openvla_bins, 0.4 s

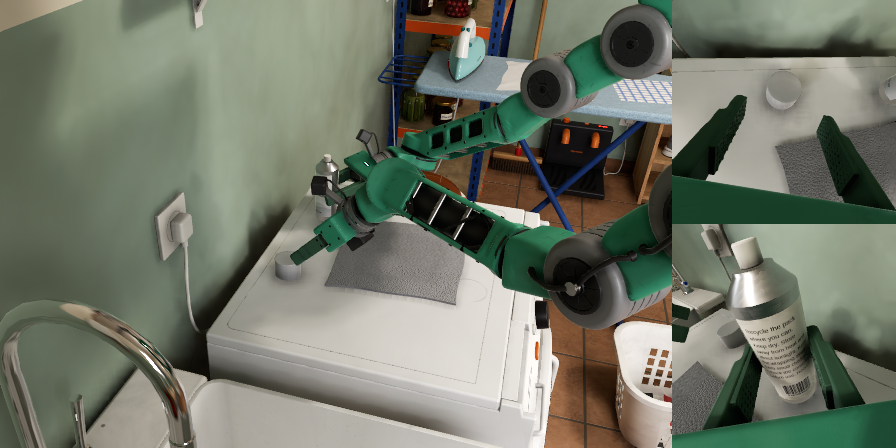R -31 -59 1360, -87 40 -29, -47 -47 75, 45. L -43 41 1193, -57 40 72, 58 -42 69, 76. Camera 747, 2 -85 -53

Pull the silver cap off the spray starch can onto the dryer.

128 141 136 128 128 128 208 142 119 111 128 128 128 186
